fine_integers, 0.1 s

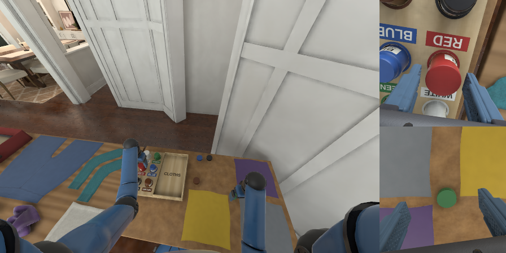R 337 -285 118, 0 0 -100, 0 100 0, 94. L 574 312 79, 0 0 -100, 18 98 0, 58. Base. Camera 132 -3 875, 71 -3 -71, -4 -100 0
33724,-28536,11830,-6,31412,-2,9400,57388,31208,7925,-2764,-31281,59,5831,0,0,0

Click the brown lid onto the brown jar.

33702,-28551,11807,-5,31419,-8,9400,57355,31165,8214,-2762,-31275,62,5831,4,13,2
